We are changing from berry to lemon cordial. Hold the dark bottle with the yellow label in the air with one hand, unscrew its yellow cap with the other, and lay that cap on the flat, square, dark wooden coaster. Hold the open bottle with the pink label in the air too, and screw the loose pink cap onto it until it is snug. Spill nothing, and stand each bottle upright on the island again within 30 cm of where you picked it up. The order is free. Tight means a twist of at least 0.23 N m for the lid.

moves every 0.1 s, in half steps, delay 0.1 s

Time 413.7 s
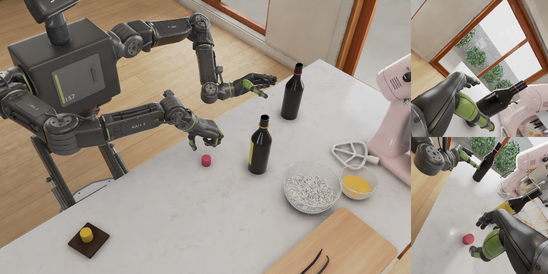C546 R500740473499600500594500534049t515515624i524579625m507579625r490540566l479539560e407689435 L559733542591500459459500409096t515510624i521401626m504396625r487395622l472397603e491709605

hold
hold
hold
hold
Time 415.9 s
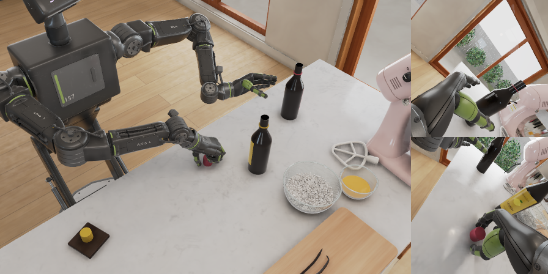C546 R502757472500600500594500534041t515519625i524575626m506575625r490540566l478539560e409702438 L559733542591500459459500409096t515510624i521401626m504396625r487395622l472397603e491709605

Ri500494500m500495500
Rt500505500i500495500m500495500
Ri500494500m500495500
Rt499500500i500499500m500495500
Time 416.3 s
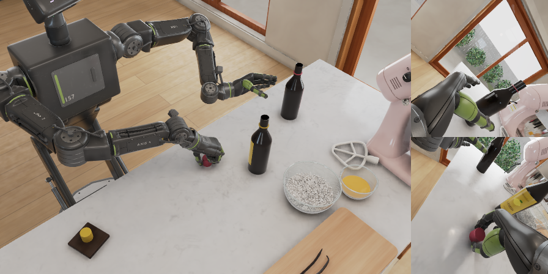C546 R502757472500600500594500534028t515525625i524568626m507568625r490540566l478539560e409702438 L559733542591500459459500409096t515510624i521401626m504396625r487395622l472397603e491709605

Rt500499500m500495500
Rt500507499i499495499m500498499
Rt502520495i499490497m499494497r500500498l501500498
Rt502522494i499490497r500500497
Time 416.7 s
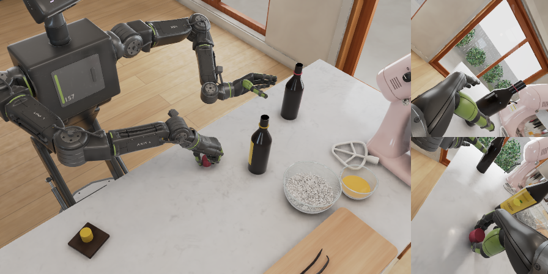C546 R502757472500600500594500534026t515525625i524566626m507565625r490540566l478539560e409702437 L559733542591500459459500409096t515510624i521401626m504396625r487395622l472397603e491709605

Rt502522493i499488497m500492497l501501497
Rt503523492i498487496m500491496r500500497
Ri498486496r500500497l501500497
Rt503522493r500500497l500500498
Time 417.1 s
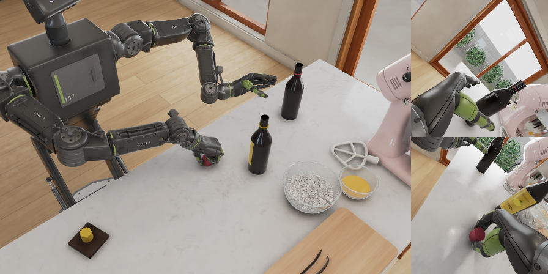C546 R502757472500600500594500534023t514528624i524566626m506564625r490540562l479540557e409702437 L559733542591500459459500409096t515510624i521401626m504396625r487395622l472397603e491709605

Rr500500497l500500498
Rr500501497l500500498 L500498500t500495500i500500499m500506500r500504500l500504502
L516498496i500500499
Rt504522493r500501498l500501498 L533500490t500496500r500504500
